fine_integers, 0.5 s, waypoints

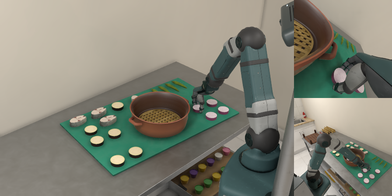R 443 -330 31, 0 0 -100, 74 -67 0, 43, tips 15 16 125, 21 75 125, 4 73 125. Base. Camera -178 1218 1080, 43 -74 -52, -86 -50 0
44251,-33034,3067,-28724,-12678,46,4301,1538,1603,12451,2124,7488,12527,356,7321,12486,0,0,0

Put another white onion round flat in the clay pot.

44547,-31596,10742,-28721,-12679,45,2826,1548,2333,12365,2093,7024,12443,366,7049,12424,-15,0,3
